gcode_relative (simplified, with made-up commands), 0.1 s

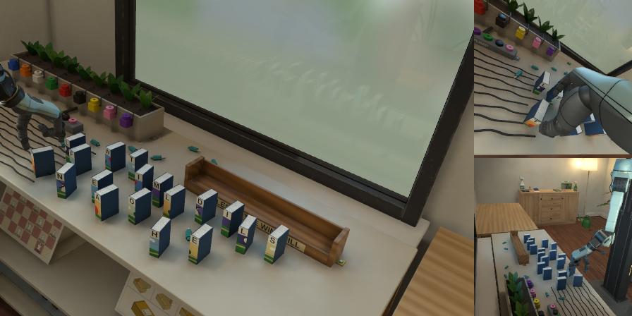R 560 269 877, 1 -1 -100, 93 -37 1, 52, tips 19 8 149, 20 105 150, 8 53 89, -13 48 80. Base. Camera -196 -729 1591, 77 38 -52, 51 -85 12

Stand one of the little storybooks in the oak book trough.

G91 G1 X0.1 Y1.2 Z-0.6 A0.0 B0.0 C0.0 S51.9
